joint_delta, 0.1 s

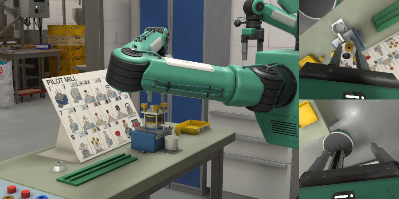R joints 123 60 -85 118 122 -110 65, 417 -283 304, 0 0 -100, 0 -100 0, 110. L joints 109 62 -89 123 108 -100 -150, 452 283 188, 0 -1 -100, 53 85 -1, 36. Torso joints 577. Camera -549 1366 440, 68 -71 -17, -72 -69 0

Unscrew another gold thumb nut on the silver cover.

R500500500501500500500500 L482507495511482514490500
